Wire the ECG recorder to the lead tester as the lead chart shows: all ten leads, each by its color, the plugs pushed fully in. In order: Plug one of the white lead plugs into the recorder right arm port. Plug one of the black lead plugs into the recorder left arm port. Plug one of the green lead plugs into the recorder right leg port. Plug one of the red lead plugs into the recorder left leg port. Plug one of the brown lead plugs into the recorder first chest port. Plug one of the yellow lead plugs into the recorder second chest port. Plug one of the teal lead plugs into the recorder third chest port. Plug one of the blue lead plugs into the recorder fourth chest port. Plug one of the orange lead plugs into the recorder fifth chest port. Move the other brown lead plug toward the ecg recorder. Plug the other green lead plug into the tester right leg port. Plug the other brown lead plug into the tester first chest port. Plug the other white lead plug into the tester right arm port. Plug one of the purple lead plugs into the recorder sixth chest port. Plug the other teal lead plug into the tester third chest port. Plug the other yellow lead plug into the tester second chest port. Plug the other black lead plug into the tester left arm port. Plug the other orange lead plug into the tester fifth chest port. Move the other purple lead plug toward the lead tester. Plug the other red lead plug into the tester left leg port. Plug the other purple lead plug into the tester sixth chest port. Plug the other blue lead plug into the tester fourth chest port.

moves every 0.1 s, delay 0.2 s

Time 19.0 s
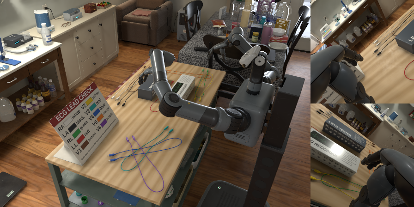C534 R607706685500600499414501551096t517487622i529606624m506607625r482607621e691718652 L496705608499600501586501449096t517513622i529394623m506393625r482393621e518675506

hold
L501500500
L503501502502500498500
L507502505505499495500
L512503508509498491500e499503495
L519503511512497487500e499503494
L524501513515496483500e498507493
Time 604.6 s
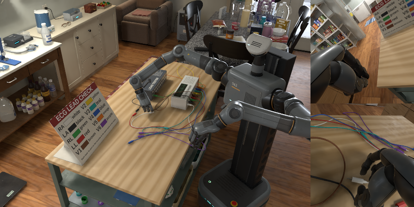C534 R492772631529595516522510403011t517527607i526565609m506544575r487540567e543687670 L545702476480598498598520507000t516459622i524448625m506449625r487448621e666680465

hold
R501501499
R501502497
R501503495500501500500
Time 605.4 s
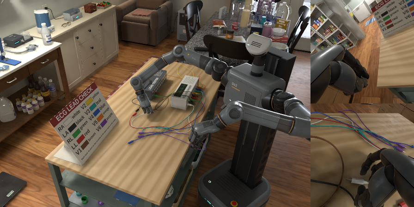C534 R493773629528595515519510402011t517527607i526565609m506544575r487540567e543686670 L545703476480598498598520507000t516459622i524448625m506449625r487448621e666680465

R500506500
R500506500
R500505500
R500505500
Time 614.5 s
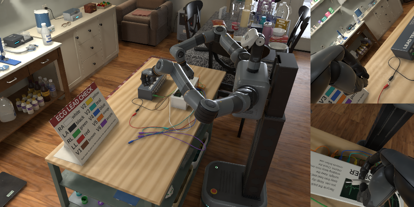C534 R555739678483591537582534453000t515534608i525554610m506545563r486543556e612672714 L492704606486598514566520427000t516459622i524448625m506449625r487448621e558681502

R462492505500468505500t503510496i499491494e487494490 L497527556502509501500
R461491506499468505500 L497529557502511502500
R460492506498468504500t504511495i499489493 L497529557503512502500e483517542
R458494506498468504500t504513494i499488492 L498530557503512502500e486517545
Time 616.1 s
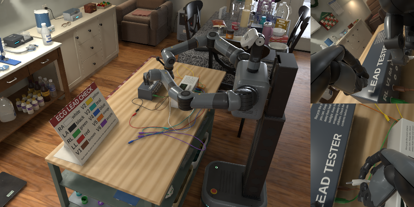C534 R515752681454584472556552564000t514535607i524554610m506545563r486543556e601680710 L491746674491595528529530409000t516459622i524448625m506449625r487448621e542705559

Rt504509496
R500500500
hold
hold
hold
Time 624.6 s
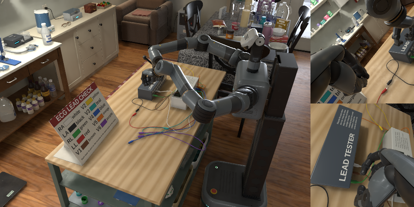C534 R498739665467594487561531573011t517527607i526566609m506544575r487541567e581676687 L492705607485598516565522427000t515458621i524448625m506448625r487449621e556682504

R489530482508495501500 L500498495
R495521495504497501500
R499508500
hold
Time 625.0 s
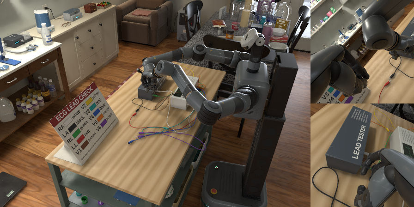C534 R490749652469595498553519582011t517527607i526565609m506544575r487541567e571683665 L492703600485598515567521429000t515459621i524449625m506448625r487449621e561681499

Lt501499500m500501499
hold
hold
R500500500
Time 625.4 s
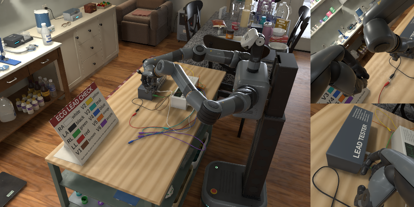C534 R490750652468595498552519583011t517527607i526565609m506544575r487541567e571684665 L492703600485598514567521429000t515459621i524448625m506448625r487449621e561680500

R501499499 Li500501499m500502499
hold
hold
hold
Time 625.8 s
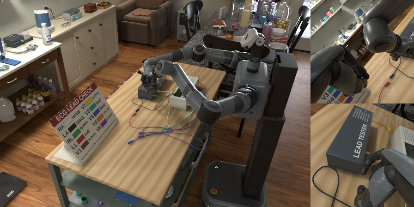C534 R490750652468595498552520583011t517527607i526565609m506544575r487541567e571684665 L492703600485598514567520429000t515459621i524449625m506448625r487449621e561680500

B500500501
B500500508
Li500502500 B500500521
R500500499 L500500498 B500500538
R500500497 Lt501499501 B500500552
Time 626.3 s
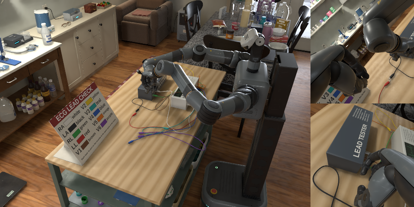C534 R490750651468595498552520583011t517527607i526565609m506544575r487541567e571684664 L492703599485598514567520429000t515459621i524448625m506449625r487449621e561680499

R500499496 B500500562
Lt501498500 B500500568
L501499499i500502499 B500500571
R500500500 B500500572
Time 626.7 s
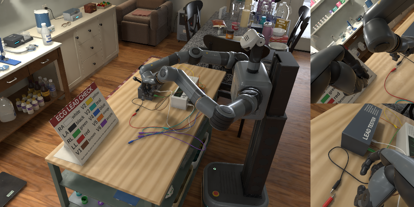C534 R484750632469595494542520589011t517527607i526565609m506544575r487541567e561684652 L493703581484598512575520437000t515459622i524449625m506449625r487449621e576680487

B500500568
B500500562
B500500552
R500500502 L500500502 B500500539
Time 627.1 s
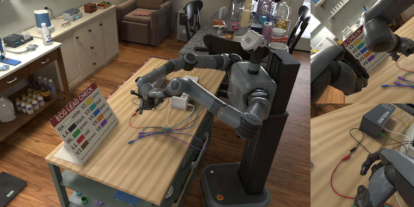C534 R480750591471595487520520596011t517527607i526565609m506544575r487541567e551684631 L500703543481598508588521457000t516458622i524448625m506449625r487449621e600680474

R500500503 B500500524
L499500503 B500500510
R499500503 L498500503
hold
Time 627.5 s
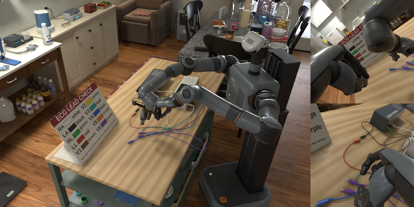C534 R482750570473595483507519598011t517527607i526565609m506544575r487541567e547684619 L508703525480598506593521468000t516458622i524448625m506449625r487449621e616680469

hold
hold
hold
R501512499502498501500
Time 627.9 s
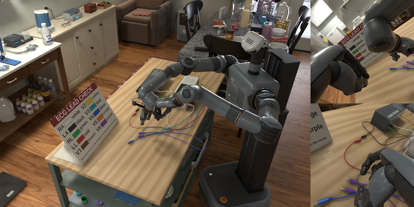C534 R481750570473595483507520598011t517527607i526565609m506544575r487541567e547684619 L508703525480598506593520469000t516458622i524448625m506449625r487449621e616681469

R501525498504497502500
R501534496505496502500
R501538496505496503500
R502535496504496503500
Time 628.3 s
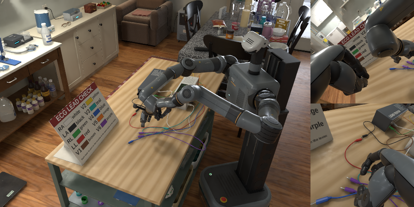C534 R482755570472595485505517598011t517527607i526565609m506544575r487541567e547687618 L508703525480598506593520468000t516458622i524448625m506449625r487449621e615681469

R502528497503497502500
R501516499
hold
hold
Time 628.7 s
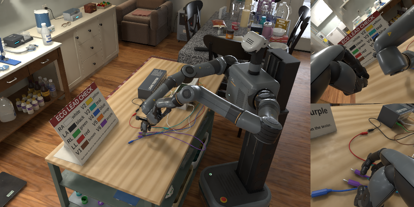C534 R482770568470595490499511599011t517527607i526565609m506544575r487541567e549695612 L508703525480598506593520469000t516458622i524448625m506449625r487449621e616681469

hold
hold
R493500495498499498500
R485500490495498495500
R484500488494498494500
